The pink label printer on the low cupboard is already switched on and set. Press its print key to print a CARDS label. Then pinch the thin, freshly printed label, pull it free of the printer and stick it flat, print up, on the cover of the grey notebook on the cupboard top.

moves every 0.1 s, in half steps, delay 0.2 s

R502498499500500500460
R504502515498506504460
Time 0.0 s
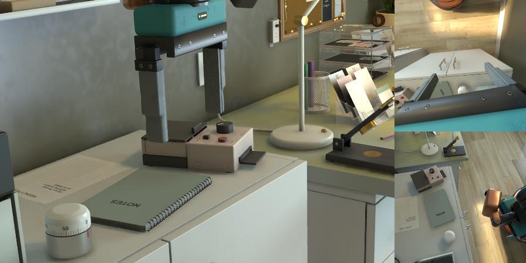C517 R495549419500600500450500413110

R507506541498516510460
R510512572494526515460
R513516595494534521460
R513518611492538525460
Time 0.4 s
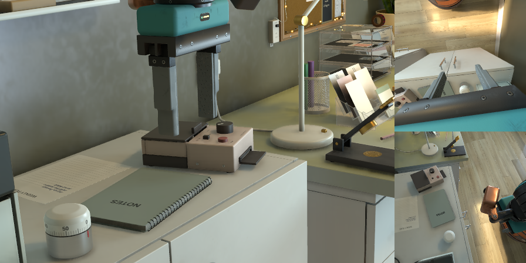C517 R495550422497600499446498416058

R516520617492542525471
R517518618492544525500
R517518618492544525500
R515518619493544526500
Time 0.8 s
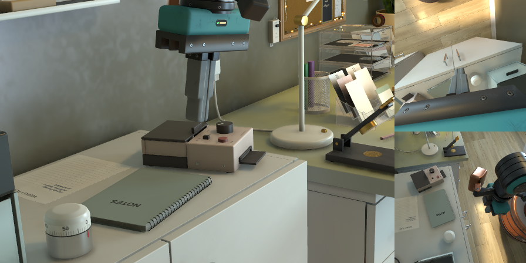C517 R497553440484599496431486429000

R515520619493542526500
R514520621493542526500
R515518619493542526500
R517518621492544525500
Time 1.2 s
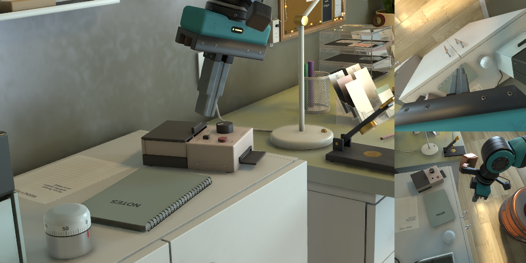C517 R499557459470595497419473448000

R517518621492544525500
R517516621492544525500
R517516621493544526500
R517516621493542526500
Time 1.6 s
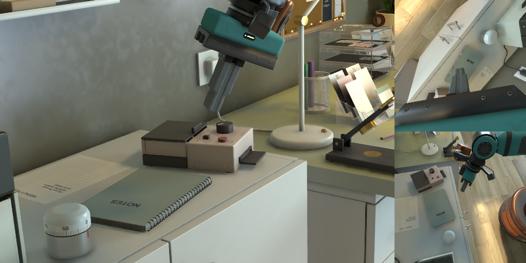C517 R502560478457590501414459470000

R517516621493542526500
R518518623492542525500
R518518623490544526500
R518520623492544525500
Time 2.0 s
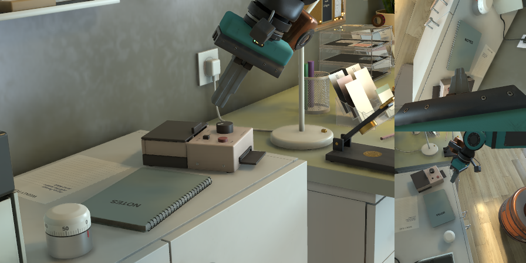C517 R504563498445583508416446492000

R516520624493544526500
R510534613493540524500
R503552601494534521500
R494564575496524514500
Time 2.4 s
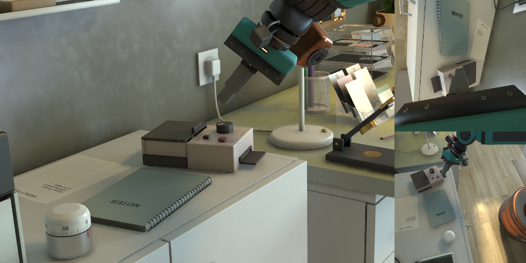C517 R506567518437576518425435514000

R490560547498516510500
R491544523
R494526508
R496512501
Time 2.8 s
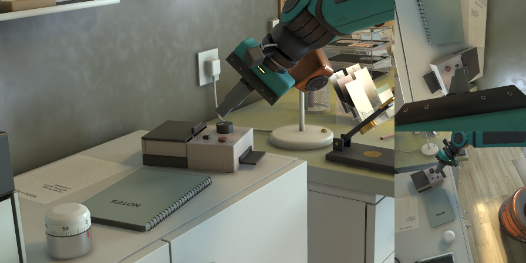C517 R506576530434571525434430525000

R499504498
hold
R500498497
hold
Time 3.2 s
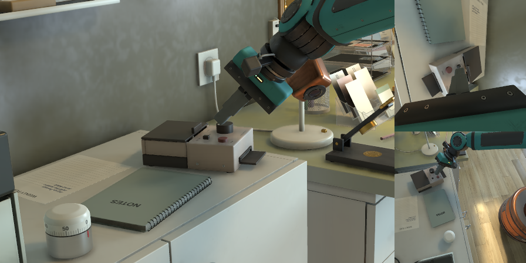C517 R505579531434571525434429526000

hold
hold
hold
R502494496
R501492494
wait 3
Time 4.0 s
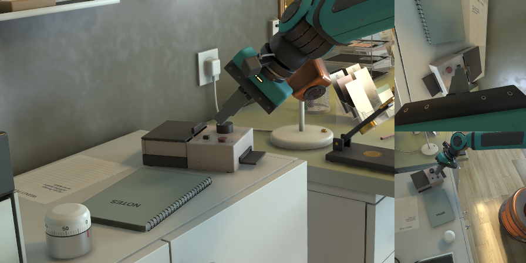C517 R505579530434571525434429526000

hold
R500514497
R500530497
R500538497
R500534497
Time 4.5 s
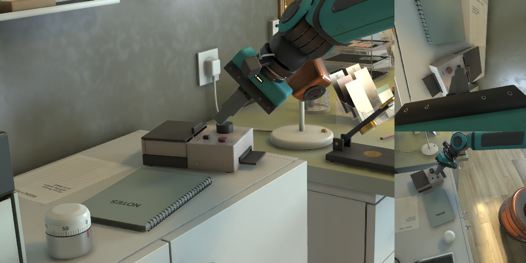C517 R505580530434571525434429526000

R500524497
R502518499
R502512499
hold
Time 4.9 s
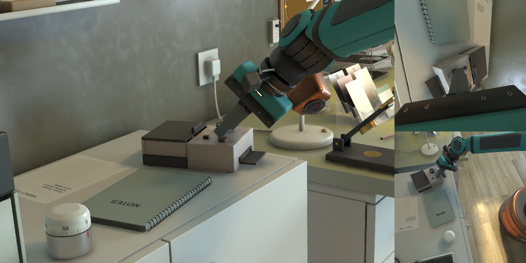C517 R505586530434571525434429526000

hold
hold
R507478496502500506500
R517458496507500515500
R544454497510500525500
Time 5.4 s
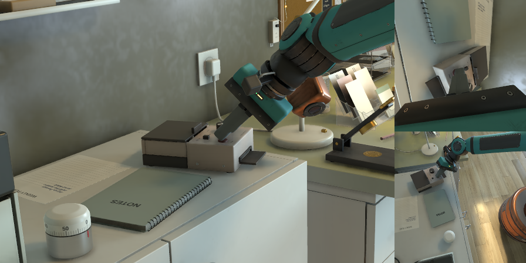C517 R505586530434570526435429526000

R568468498514500533500
R592494502517500540500
R603514503518500544500
R595538502520500546500
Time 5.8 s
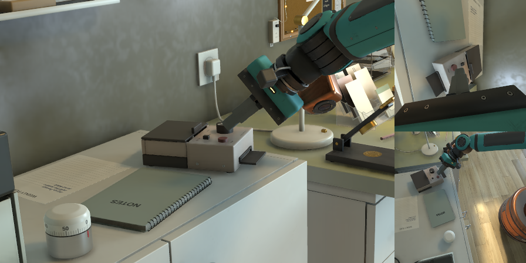C517 R510581530427562528443421522000

R575558503518500544516
R547566503515502537500
R523562502512502527500
R510542500508502516500
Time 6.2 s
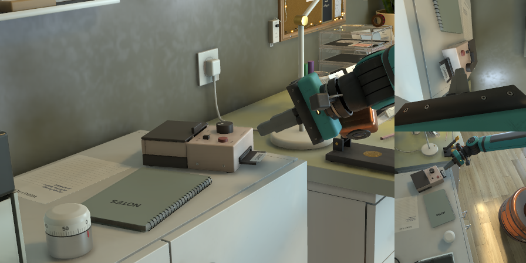C517 R524586531414539533463408514000

R503524497505500509500
R500510497
hold
R499500498
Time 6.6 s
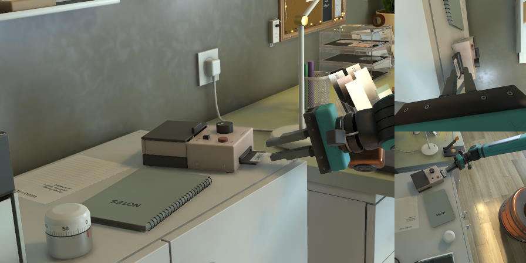C517 R527595531410527535475404509016

hold
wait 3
R494498499
R487500503
R484502506
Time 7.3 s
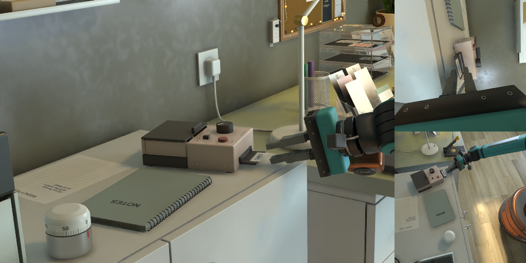C517 R527596531410526535475403509016

R484502506
R487500503
R488500502
hold
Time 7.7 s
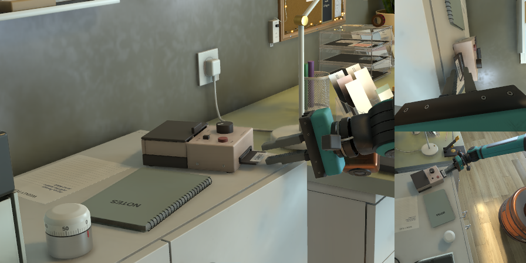C517 R525596532410526535475404509016

hold
hold
R500496497498500501484
hold
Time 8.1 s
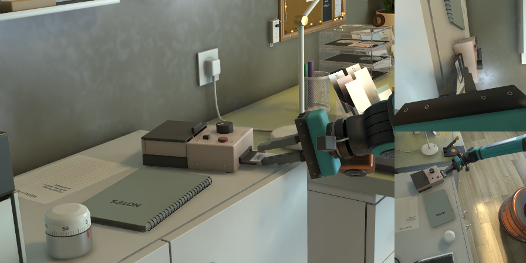C517 R523597533410526535475403509016

hold
R502496499
hold
hold
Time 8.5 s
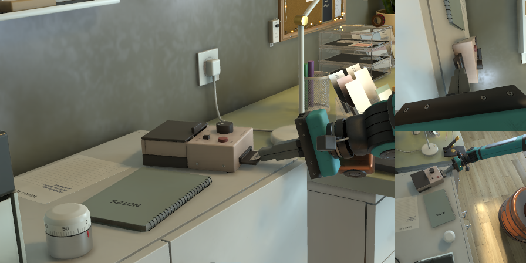C517 R523597533410526535476403510000

R505496496
R512494493
R518492490
R522488489
R522484489
R524478488
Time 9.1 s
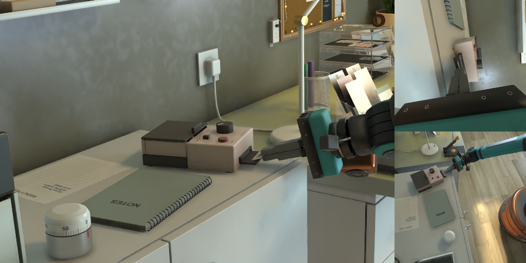C517 R525597532410526535476403510000

R520478489
hold
R506490495
hold
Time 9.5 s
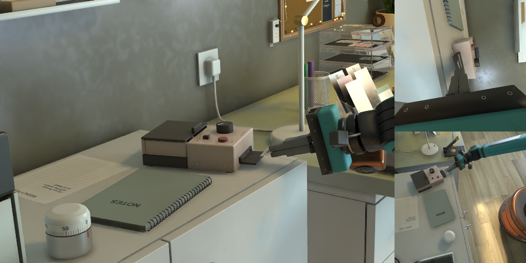C517 R528594531410526535476403510000

hold
R492480475498502491500
R481464451495502481500
R466446421491504471500
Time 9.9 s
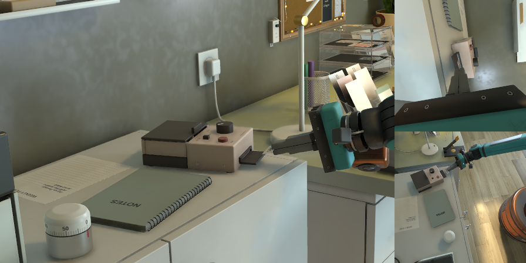C517 R529593530410526535476403510000

R455440408488504463500
R436446410485506463500
R416456419486506465500
R393476436487506469500
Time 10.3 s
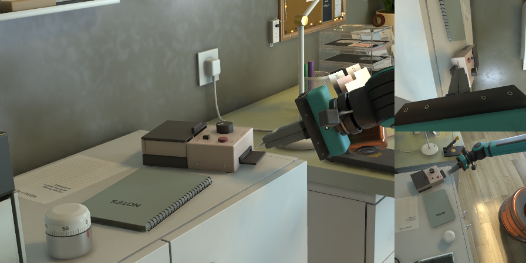C517 R524586519416541534462409515000

R378490450490506475500
R372498460489508478500
R368502466491508479500
R368506466492508481500
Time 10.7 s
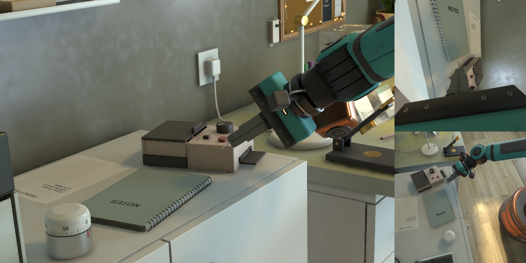C517 R507583509425557534448418523000

R371514466492508481500
R388528465493506485500
R409538468494504489500
R437542474
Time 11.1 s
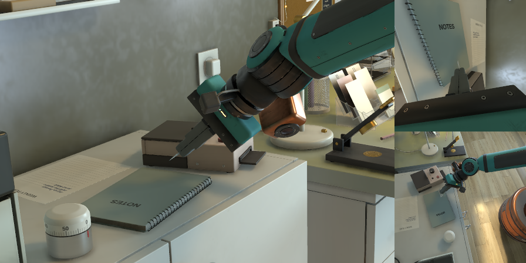C517 R486585504434567534440426530000

R461534481497502497500
R479524487
R490512490
R495504494
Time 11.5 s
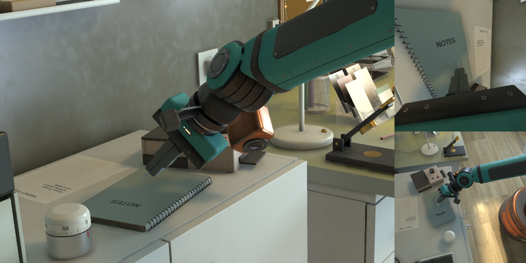C517 R476591500437570533438429532000

hold
hold
hold
hold
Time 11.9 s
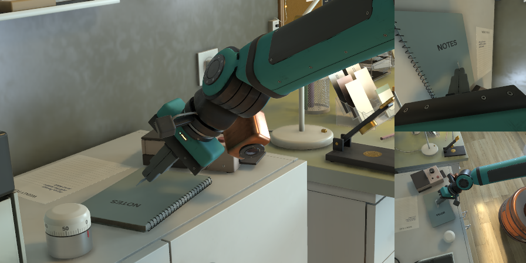C517 R475593500437570533438429533000

R500506497
R499512496500498500500
R501516494
R500512497
R502506496
R502502499500500500510
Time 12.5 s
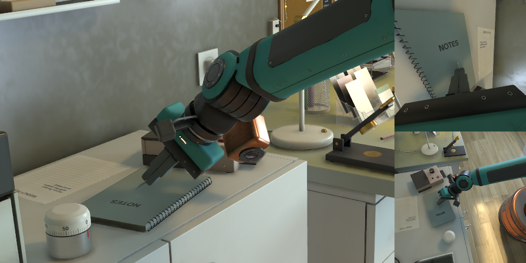C517 R475595500437570533438429532000

R500500497500500500507
hold
hold
hold
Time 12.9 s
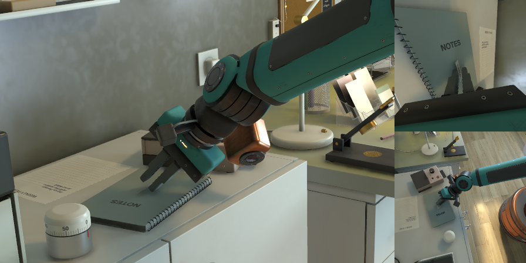C517 R475596500437570533437429532004

R505496496
R506496495
R511494494
R511494494
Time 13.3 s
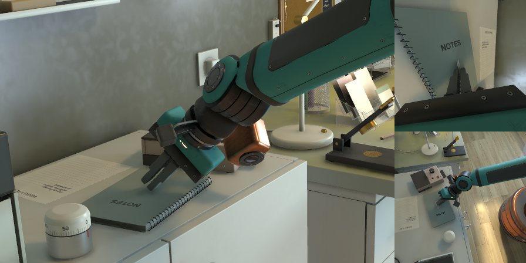C517 R475596499437571533437429532004

hold
hold
R502498496
hold
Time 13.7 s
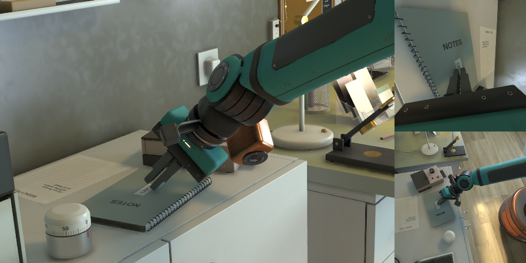C517 R476596499437570533437429532004

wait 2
R484492506
R469488513
R466492515
R475500510
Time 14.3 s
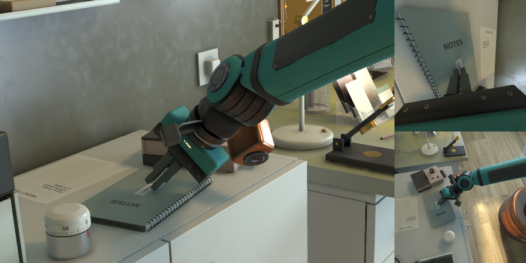C517 R476596499437570533437429532004

R488508505
R497510500500500500500
R500508497
hold
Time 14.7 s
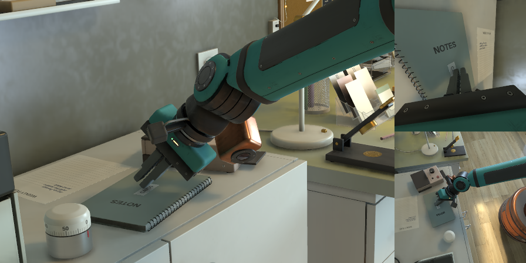C517 R471596501437571533437429532004

hold
R502476496
R508452494
R524428485
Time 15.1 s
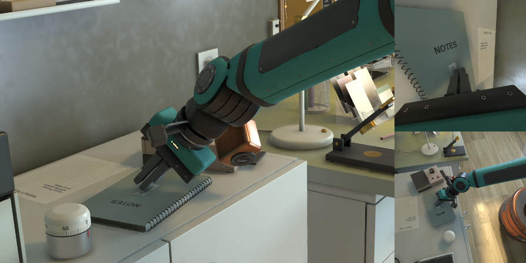C517 R471596501437571533437429532003

R545416476500500500540
R563410466500500500540
R571410460500500500540
R566420464500500500540
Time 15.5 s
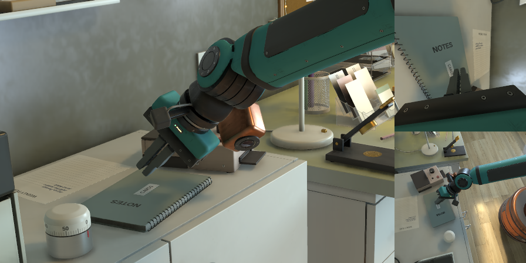C517 R474588500437571532437429532011

R554436468500500500540
R534460482500500500538
R517478489
hold
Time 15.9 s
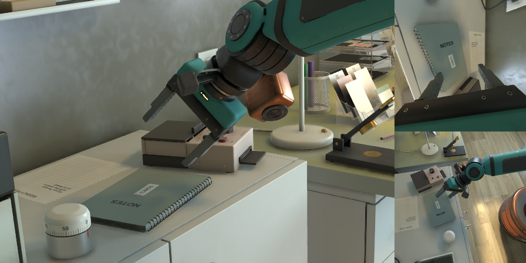C517 R484576494437571533437429532091

R502496496
hold
hold
hold
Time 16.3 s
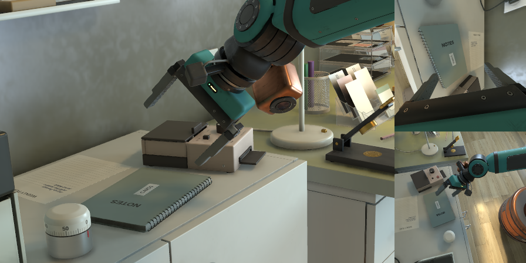C517 R486573493437571532437429532110

hold
hold
hold
hold
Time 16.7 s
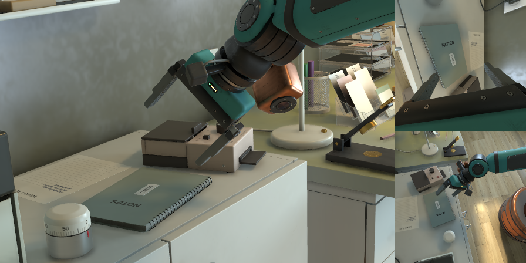C517 R487573493437571532437429532110

hold
hold
hold
hold
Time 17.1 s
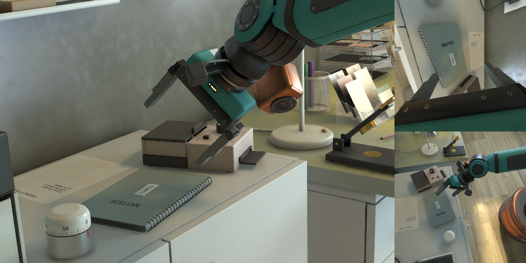C517 R487573493437571532437429532110

done
